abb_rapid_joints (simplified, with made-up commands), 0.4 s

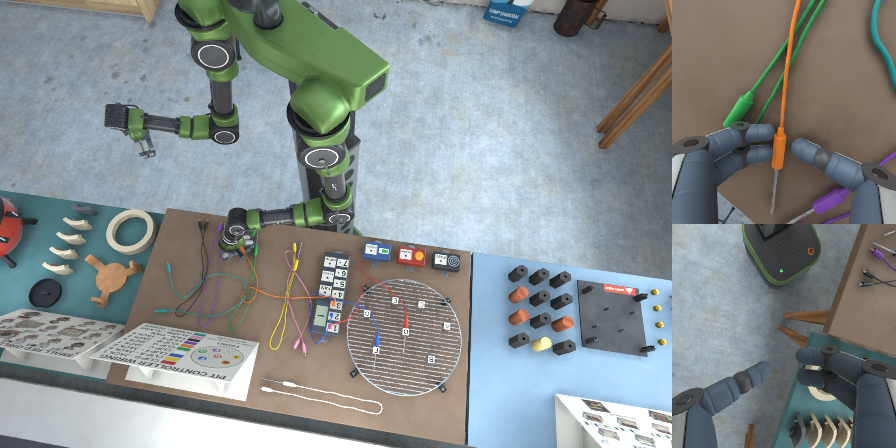R joints 36 3 110 -30 -112 -112, 366 -453 1017, 1 25 -97, 46 86 23, 23, tips 0 -20 130, 12 20 131, -12 19 130. L joints -38 -13 98 -16 -58 -147, 348 34 850, -15 2 -99, 97 -18 -15, 17, tips 0 16 127, 12 -18 131, -12 -18 131. Torso joints 778. Base. Camera 471 705 2389, -28 -30 -91, -74 68 0
T_ROB_R: MoveAbsJ [35.8,3.2,110.2,-29.7,-111.8,-112.1], v10, fine, tool0;
T_ROB_R: g_MoveTo 22.8;
T_ROB_R: Set_thumb [0.0,-20.4,129.6];
T_ROB_R: Set_index [11.5,19.5,130.7];
T_ROB_R: Set_middle [-11.5,19.5,130.4];
T_ROB_L: MoveAbsJ [-37.7,-12.6,98.1,-16.0,-58.2,-147.4], v10, fine, tool0;
T_ROB_L: g_MoveTo 16.5;
T_ROB_L: Set_thumb [0.0,16.0,127.0];
T_ROB_L: Set_index [11.5,-17.6,130.5];
T_ROB_L: Set_middle [-11.5,-17.7,130.9];
Set_torso [778.3];
Set_base [0.0,0.0,0.0];

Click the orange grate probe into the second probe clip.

T_ROB_R: MoveAbsJ [35.8,3.2,110.3,-29.8,-111.9,-112.1], v10, fine, tool0;
T_ROB_R: g_MoveTo 22.9;
T_ROB_R: Set_thumb [0.0,-20.3,129.7];
T_ROB_R: Set_index [11.5,19.9,130.5];
T_ROB_R: Set_middle [-11.5,19.3,130.3];
T_ROB_L: MoveAbsJ [-37.7,-12.5,96.6,-15.7,-57.7,-147.2], v20, fine, tool0;
T_ROB_L: g_MoveTo 5.9;
T_ROB_L: Set_thumb [0.0,12.2,129.4];
T_ROB_L: Set_index [11.5,-9.7,130.5];
T_ROB_L: Set_middle [-11.5,-12.4,130.4];
Set_base [0.1,0.0,0.0];
